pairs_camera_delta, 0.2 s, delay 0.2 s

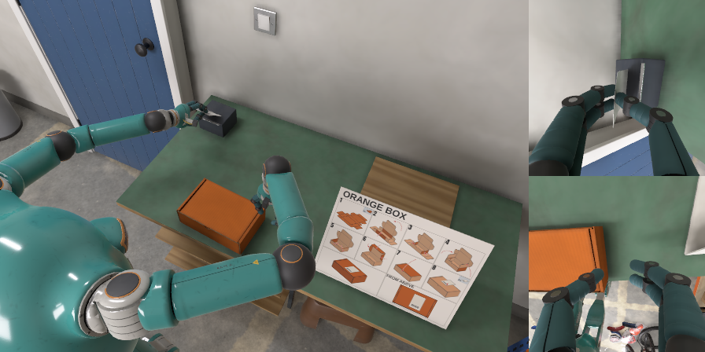R 13 120 1190, -8 59 80, 86 45 -24, 36, tips 0 -27 145, 12 26 146, -12 26 146. L -237 -244 1476, 54 -26 80, -25 86 45, 0, tips 0 5 143, 12 -7 146, -12 -7 146. Base. Camera 1161, 1 -62 -79

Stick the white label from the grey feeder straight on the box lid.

R: position x=+0 y=+0 z=+0 grip=+1 thumb thumb_x=+0 thumb_y=+0 thumb_z=+0 index index_x=+0 index_y=+0 index_z=+0 middle middle_x=+0 middle_y=+0 middle_z=+0 | L: position x=+13 y=+44 z=-72 thumb thumb_x=+0 thumb_y=-16 thumb_z=-8 index index_x=+0 index_y=+15 index_z=-8 middle middle_x=+0 middle_y=+15 middle_z=-7 | base forward=+0 left=+0 turn_left=+0.0
